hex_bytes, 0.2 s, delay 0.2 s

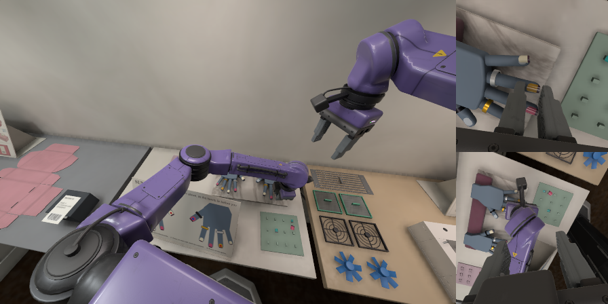R 266 283 293, 0 100 -1, 37 -1 -93, 60. L 228 632 330, 0 99 14, 0 14 -99, 19. Base. Camera 706, 0 73 69, 100 0 0

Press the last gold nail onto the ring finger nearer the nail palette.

8008008008008008005C980A80080B74E81D7FDCAE800800800
